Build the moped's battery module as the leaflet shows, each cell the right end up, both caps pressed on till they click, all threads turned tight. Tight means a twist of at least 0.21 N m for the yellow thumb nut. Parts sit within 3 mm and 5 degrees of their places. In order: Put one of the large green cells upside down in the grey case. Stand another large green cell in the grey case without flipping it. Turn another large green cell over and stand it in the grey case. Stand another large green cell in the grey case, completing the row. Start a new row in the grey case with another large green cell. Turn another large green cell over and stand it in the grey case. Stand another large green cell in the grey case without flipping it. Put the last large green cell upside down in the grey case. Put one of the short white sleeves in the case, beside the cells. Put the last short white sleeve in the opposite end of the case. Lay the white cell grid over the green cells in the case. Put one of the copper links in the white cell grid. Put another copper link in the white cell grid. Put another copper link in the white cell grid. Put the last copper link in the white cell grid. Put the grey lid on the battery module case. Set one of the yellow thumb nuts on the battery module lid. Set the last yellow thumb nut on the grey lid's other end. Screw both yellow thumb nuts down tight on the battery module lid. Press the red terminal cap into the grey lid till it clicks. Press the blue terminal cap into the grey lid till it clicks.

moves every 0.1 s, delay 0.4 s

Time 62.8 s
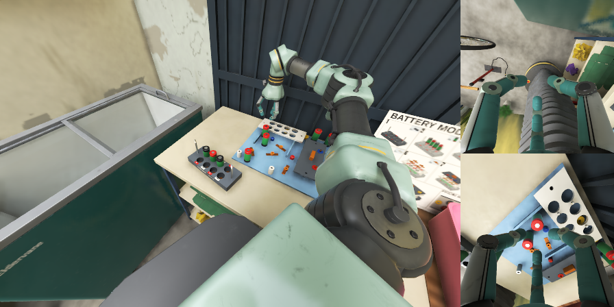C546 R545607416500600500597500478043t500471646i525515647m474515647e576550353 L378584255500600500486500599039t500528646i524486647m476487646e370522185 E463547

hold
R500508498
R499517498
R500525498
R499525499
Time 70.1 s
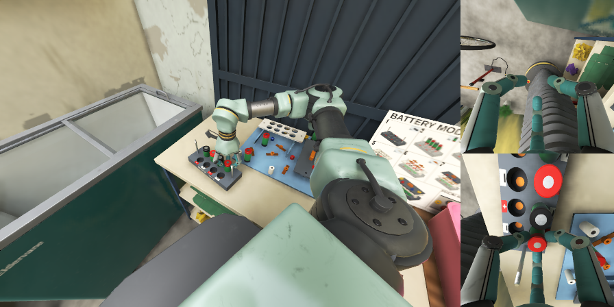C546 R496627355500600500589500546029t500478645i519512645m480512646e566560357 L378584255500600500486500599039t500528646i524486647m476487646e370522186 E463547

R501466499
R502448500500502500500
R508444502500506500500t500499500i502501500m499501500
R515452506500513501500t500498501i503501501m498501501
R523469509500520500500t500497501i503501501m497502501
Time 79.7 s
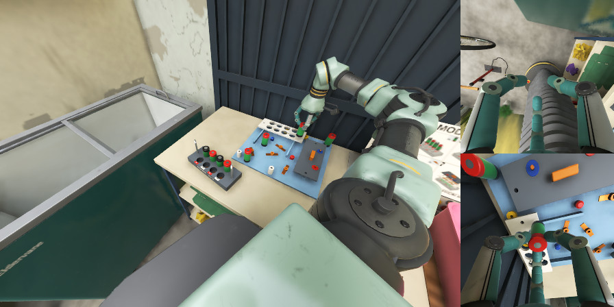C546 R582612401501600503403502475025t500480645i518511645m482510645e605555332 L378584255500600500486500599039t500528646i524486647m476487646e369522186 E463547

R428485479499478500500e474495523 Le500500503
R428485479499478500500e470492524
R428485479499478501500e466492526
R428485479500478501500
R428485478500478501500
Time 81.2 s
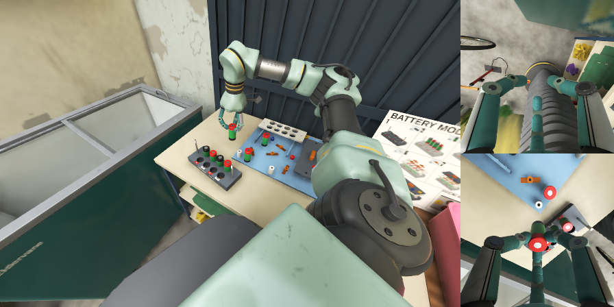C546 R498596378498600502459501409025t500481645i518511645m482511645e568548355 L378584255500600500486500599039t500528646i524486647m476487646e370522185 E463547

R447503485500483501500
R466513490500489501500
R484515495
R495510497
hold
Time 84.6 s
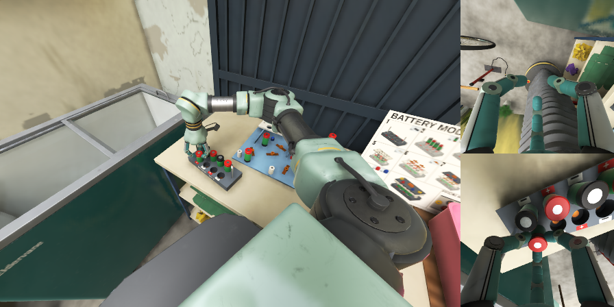C546 R464627368498600501495501400025t500481645i518511645m482510645e536564360 L379584255500600500486500599039t500528646i524486647m476487646e370522185 E463547

Rt500498500i501501500m498501500
Rt500497500i502501500m498501500
Rt500497500i502502500m498501500
Rm498501500
Rt500498500
R501499499t500498500i502501500m498501500
Rt500498500
R501497499t500498500
R501487500m499501501
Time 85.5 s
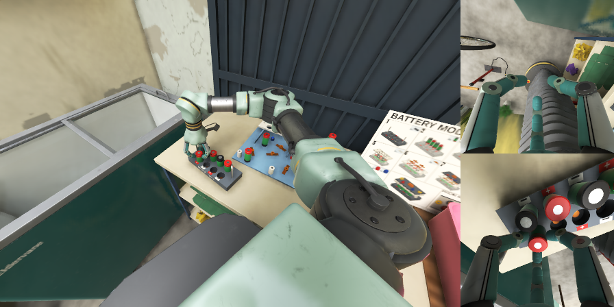C546 R464627369498600501495501400034t500476646i522513646m478513646e536564360 L378584255500600500486500599039t500528646i524486647m476487646e370522185 E463547

R502474500t500499501
R505455500500501500500
R511444501500503500500
R528448504500508500500
R548462508500513500500
R565480511500517500500
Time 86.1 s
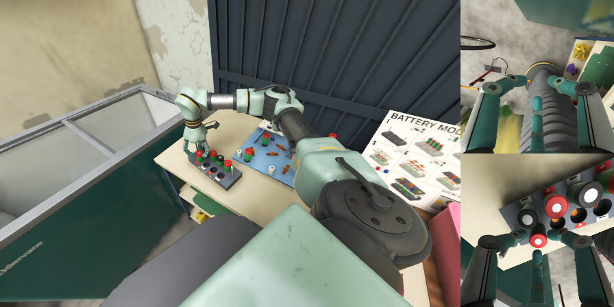C546 R464623369498600501495501400039t500472647i523514646m476514647e536563360 L379584255500600500486500599039t500528646i524486647m476487646e370522185 E463547

R574493513500520500500
R577500513500521499500
R577503513499521499500
R576504513500521499500
R576504513500521500500
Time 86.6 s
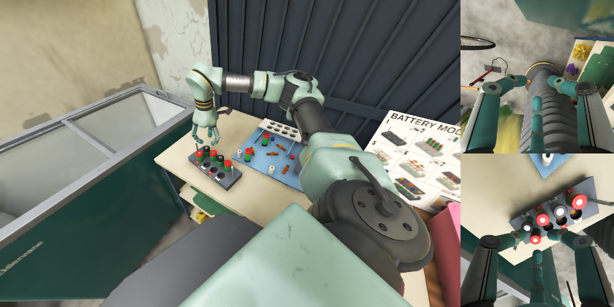C546 R479608371498600502482501402039t500472647i523514646m476514647e547553360 L379584255500600500486500599039t500528646i524486647m476487646e370522185 E463547

R577504513500521500500
R577504513500521500500
R577504513500521499500
R577504513500522499500
R577503513500522499500
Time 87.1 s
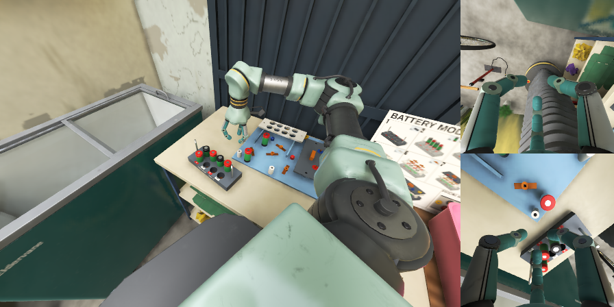C546 R508609377498600502454501411039t500472647i523514646m476514647e573555354 L378584255500600500486500599039t500528646i524486647m476487646e370522185 E463547

R576503513500522500500
R576503512500521500500
R576504512500521500500
R577503512500521499500
R577504513500521499500
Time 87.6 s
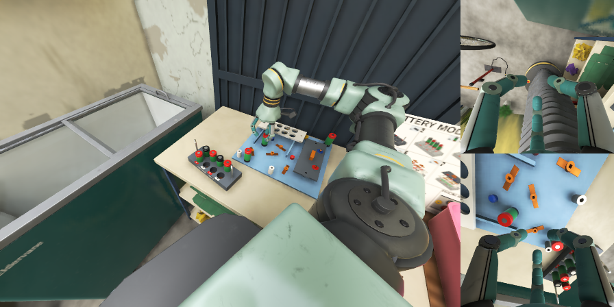C546 R538611383499600502431501428039t500472647i523514646m476514647e594555342 L378584255500600500486500599039t500528646i524486647m476487646e370522185 E463547

R577503513500521499500
R576503513501521499500
R576503512501521499500
R576503512501521499500
R576503512500522500500
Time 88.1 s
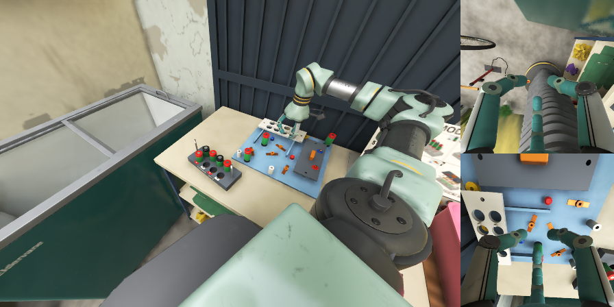C546 R567613389500600502413501450039t500472647i523514646m476514647e607555330 L378584255500600500486500599039t500528646i524486647m476487646e369522186 E463547

R576503512500522500500
R576503513501521499500
R573503512501520499500
R564503510501518499500
R550502507500514499500
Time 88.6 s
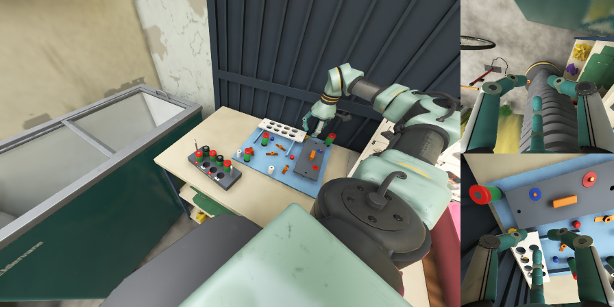C546 R597615394500600502403501477039t500472647i523514646m476514647e612554324 L378584256500600500486500599039t500528646i524486647m476487646e369522186 E463547

R531500504500509499500
hold
hold
R501498499
hold
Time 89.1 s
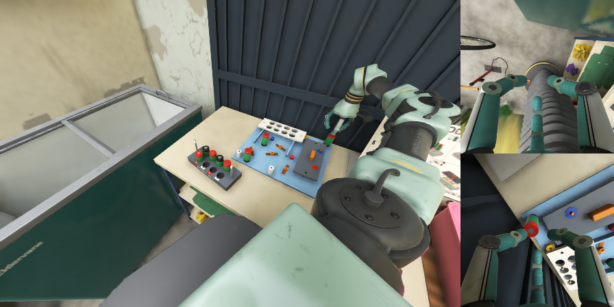C546 R622617399501600501400501502039t500472647i523514646m476514647e609555328 L378584256500600500486500599039t500528646i524486647m476487646e369522186 E463547

hold
R499508498501500500500t500498500i502501501m499501500
R498517498
R499524498
R499525498i501500500
R499518499
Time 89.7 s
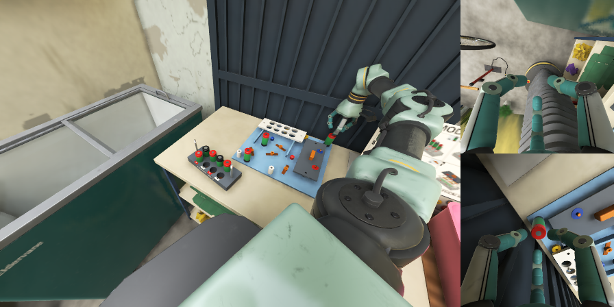C546 R625617400502600501400502505039t500472647i524514646m476514647e607555330 L378584255500600500486500599039t500528646i524486647m476487646e369522186 E463547

hold
hold
hold
R500498498
hold
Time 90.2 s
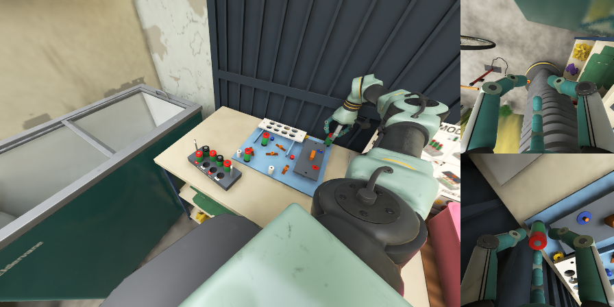C546 R625626399502600502400501505043t500470647i525515647m475515647e607556330 L378584255500600500486500599039t500528646i524486647m476487646e369522186 E463547

hold
hold
R499498498
R498497498
hold
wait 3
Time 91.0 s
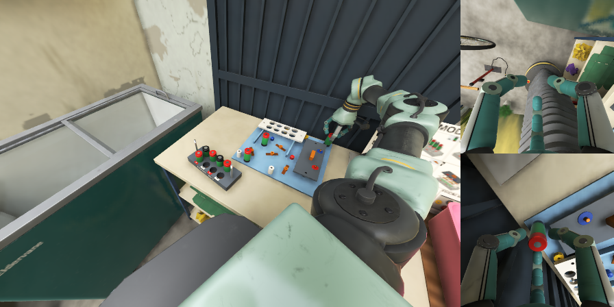C546 R625626399502600502400501505043t500470647i525515647m475515647e607556330 L378584255500600500486500599039t500528646i524486647m476487646e369522186 E463547

Rt500509500i492496500m508495500 Lt500504500i504498500m496497500
Rt500504499i496498499m504497499
Rt500512496i485491494m515491494 Lm497498500
Rt500506500i495497500m505497500 Li501499500
Rt500501500i500500501m501500500
Rt500510496i488493494m512493494
Rt500519489i476486484m524486484
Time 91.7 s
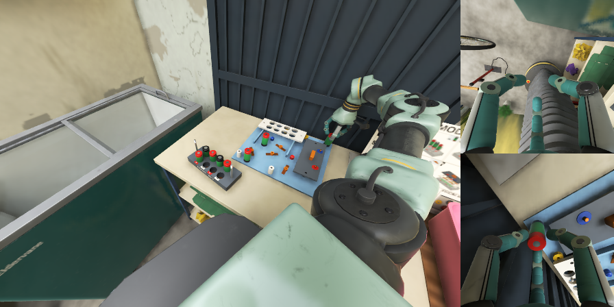C546 R624626399502600502400501505033t500476647i521512647m479512647e607556330 L378584255500600500486500599045t500531646i527485647m474485646e369522186 E463547

R500499498t500523487i471483480m528483480
R500493498 L503499501501500499500
R499482497i473483481 L507499504503500497500
R491470495500499503500 L515499511506501494500
R478459491498498507500 L523499518509501490500
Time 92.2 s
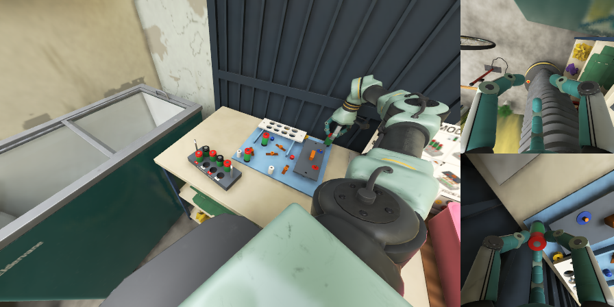C546 R624626399502600502400501505026t500478646i518511646m482510645e607556330 L378584255500600500486500599048t500532646i528484647m473484646e369522186 E463547

R462458485496496512500 L530500524512502487500
R449465480495494516500 L535500529514502485500
R440474476494493519500 L537500531515502484500
R436481474493492521500 L538499532515502483500
R434483473493492522500 L538499532515501483500e494514510
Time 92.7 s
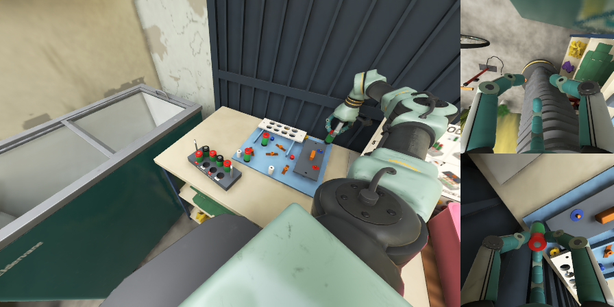C546 R622619398499600502400499504025t500479645i517511645m483510645e609555328 L382584259505600504487496599048t500532646i528484647m473484646e368523186 E463547

R433484473493492522500 L538500531515501483500e494515511
R433484473493492523500 L538500531515501483500e494516512
R433484473493492523500 L538500532516502483500e494517514
R433484474492492523500 L538500532516502483500
R432484474492492522500 L539500532516502483500
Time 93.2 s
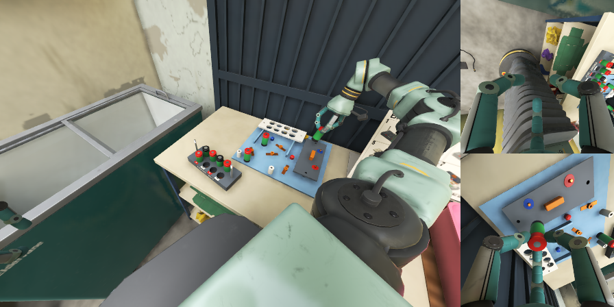C546 R600609390476597493403476496025t500479645i517511645m483510645e612553324 L396584272525594522487481597048t500532646i527484647m473484646e366529190 E463547

R432485474492492522500 L539500532516502483500
R432485474493492522500 L539500532516502483500
R432485474493493523500 L539500532515501483500
R432485474493493523500i473482480m528485481 L539501532515501483500
R432485474493493523500 L539501532515501483500
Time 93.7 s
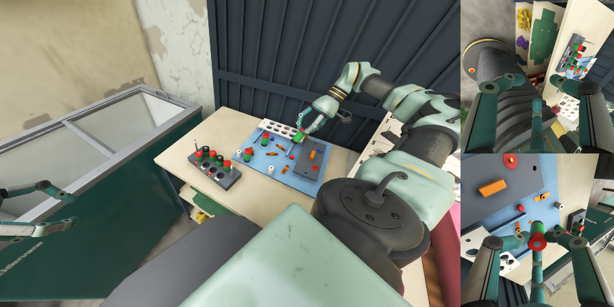C546 R573603380451585480415448490025t500479645i517511645m483510645e614553322 L412584285545580539483465592048t500532646i527484647m473484646e364535195 E463547

R432485474493492522500 L539501532516502483500e499530532
R432485474493492522500 L539501532516502483500e500534533
R431485474493492522500 L538501532516501484500
R432485474492493522500 L538501532515501484500
R431485474492493523500 L539501532515501484500
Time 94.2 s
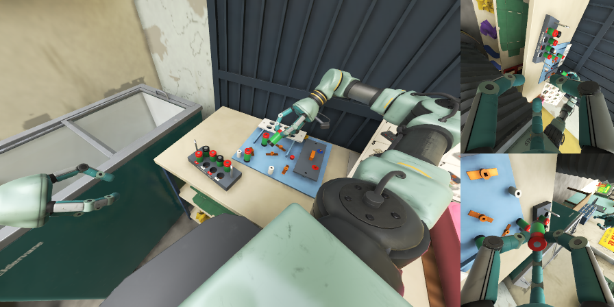C546 R546598370432565467435425488025t500479645i518511645m483510645e612553324 L428584299562559551476452584048t500532646i527484647m473484646e362545204 E463547

R431486474492493523500 L539501533515502483500
R431486474493493522500e471511530 L539501533515502483500
R431486475493493522500e466512531 L539501533515501484500
R432486475493493522500e462513532 L539500532514501485500
R438487476494493520500 L538500529511500488500
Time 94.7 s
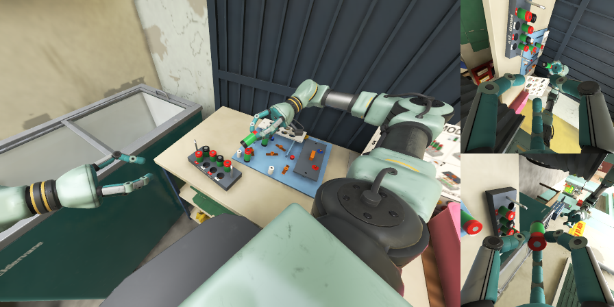C546 R520591359421539453461409490025t500479645i518511645m483510645e607556330 L443584313573533559467442574048t500532646i527484647m473484646e363559218 E463547

R449489480495494516500 L535499526508500491500
R464492485496496511500 L532499523
R480494491 L529498520
R491497495499500503500 L525499517
L522498515
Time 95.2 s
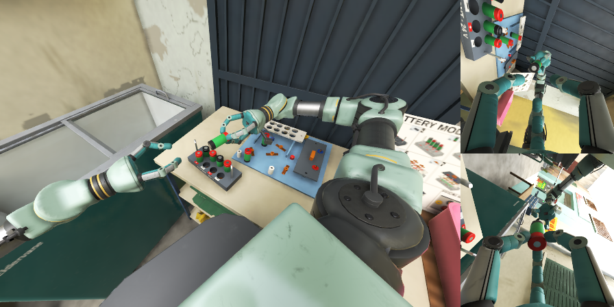C546 R493586349419510442490401497025t500479645i518511645m483510645e595560341 L459584326579506561456437564048t500532646i527484647m473484646e372583232 E463547

L517499511
hold
hold
hold
hold
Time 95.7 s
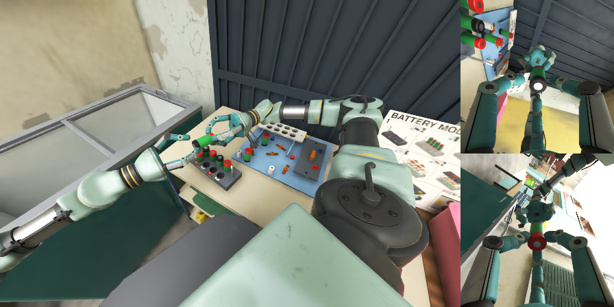C547 R484583346420500439499400500025t500479645i518511645m483510645e589563345 L469584334579500561453437561048t500532646i527484647m473484646e378586244 E463547

Lt500496500i496502500m503502500
Lt500488500i489506500m510506500
Lt500488500i489506500m510506500
Lt500497500i498501500m502501500
Lt500494497i492505496m508505496
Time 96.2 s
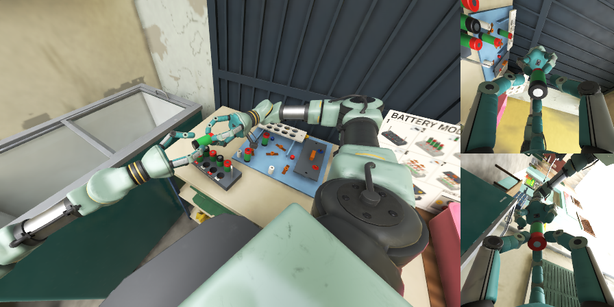C547 R484584346420500440500400500025t500479645i518511645m483510645e589563345 L472584337579500561453437561047t500532646i527484647m473484646e379585247 E463547

Lt500485493i481511489m519511489
Lt500477487i472517480m528516481
Lt500477487i472516480m528516481
Ri473482480m527485482 Li473516481
hold
hold
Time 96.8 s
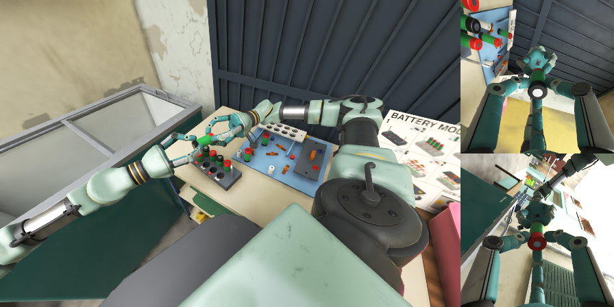C547 R484584346420500440499400500025t500479645i518510645m483510645e589563345 L472584337579500561453437561026t500522646i517490646m482489645e379585247 E463547

Rt500512495i485490492m514492493 Lm527517482
Rt500501500i499500500m501500500
Rt500499500i501501500m499501500
Rt500498500i502501500m498501500
Rt500497499i502501499m497502499 L501498498
Rt500493500i506504500m493504500
Rt500492500i506504500m493504500
Rt500495501i505503501m494503501
Ri503502501
Rm498501501
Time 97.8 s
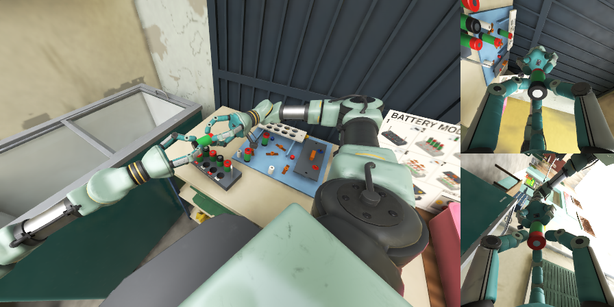C547 R484583346420500440500400500031t500475646i520512646m481511646e589563345 L472584337579500561453437561025t500521645i517490645m482489645e379585247 E463547

R504498501 L495498495
R512498507 L487498490499500501500
R521498514502500498500 L482499488496499504500
R528498517506500493500 L482500492490498508500
R527496515509500488500 L485501499486496512500
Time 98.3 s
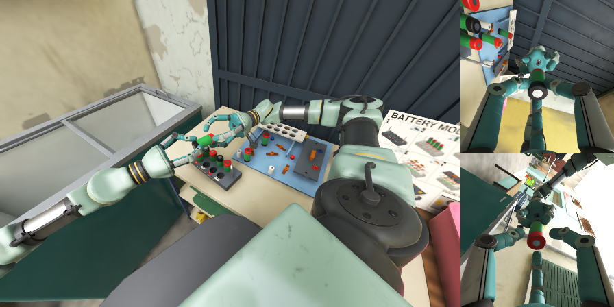C547 R484583346420500440500400500047t500468647i527516647m473516646e589563345 L472584337579500561453437561025t500521645i517490645m482489645e379585247 E463547

R521496510512500484500 L487502505483495515500
R515496505514500481500 L488503508481494516500
R510496501515499480500 L488503509481494517500
R508495499516500479500 L487503510481494517500
R507495499516500479500 L488503510481494517500
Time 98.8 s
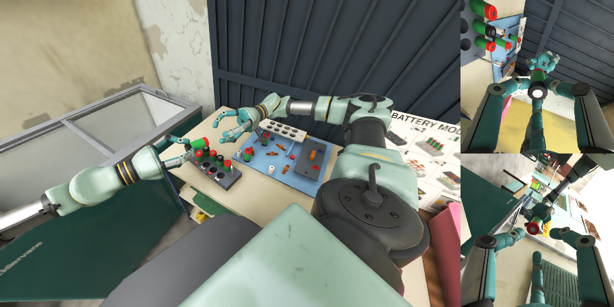C546 R493583352421510440492400494047t500468647i527516647m473516647e592561343 L467585335577513562457439567025t500521645i517490645m482489645e375572246 E463547

R507496499516500479500 L488503510481494517500
R508496499516500479500 L489503510481494517500
R508496499516500479500 L489503510481494517500
R508496499516500479500 L490503510481494517500
R507496499516500479500 L490504510481494517500
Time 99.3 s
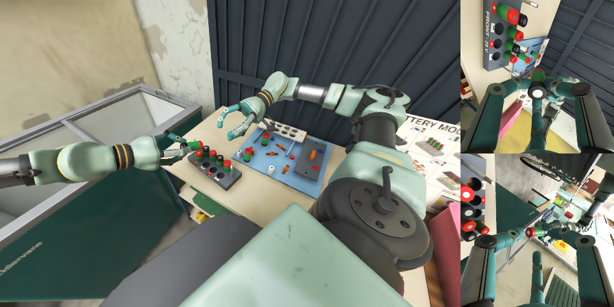C547 R497583353428542445466409475047t500468647i527516647m473516647e595556341 L462588339566545560463449578025t500521645i517490645m482489645e380534254 E463547

R507497499516500480500 L491504511481494516500t500478489m527518482
R506497499515500480500 L491504511481494516500
R507497498515500479500e485483509 L491503511481495516500
R506496498515500479500e483482510 L491504510481495517500
R507496498516500479500e482480510 L491503511481495517500e544500527
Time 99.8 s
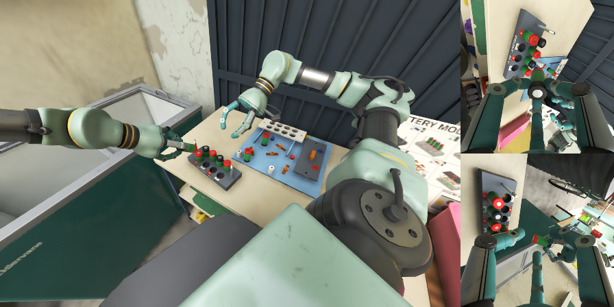C547 R500584353444571457443430457047t500468647i527516647m473516647e593551342 L457591343549572549467463587025t500521645i517490645m482489645e397512261 E463547

R507497498516500479500 L491504511481494517500e542509528
R507498498516500479500 L491504511481494516500e539517529
R506498498516500479500 L491505511481494516500e539524530
R506498498515500480500 L491505510481495516500e539531532
R506498498514500481500 L492504509483495515500e537534530
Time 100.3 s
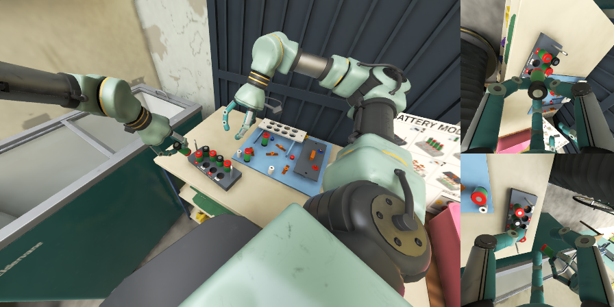C547 R504584354467591474428458445047t500468647i527516647m473516647e589546345 L453594347528591530467480592025t500521645i517490645m482489645e415506270 E463547

R505498499512500485500 L494503507486496513500e532533525
R503498498509500489500 L496501504491497509500
R502497498 L498500501495498505500
hold
R500498498
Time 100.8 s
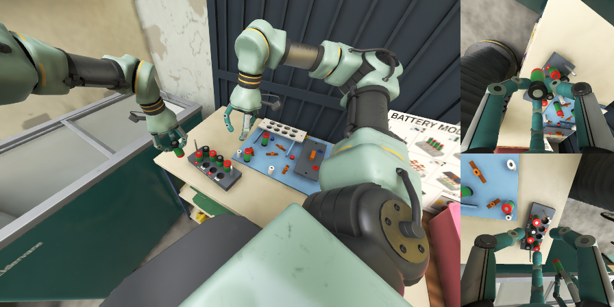C547 R507584354492600494421490440047t500468647i527516647m473516647e581538348 L449597351506600506463496593025t500521645i516490645m482490645e429514281 E463547

hold
Lt500478488i474516482m527518481
B500500499
B500500489
B500499471
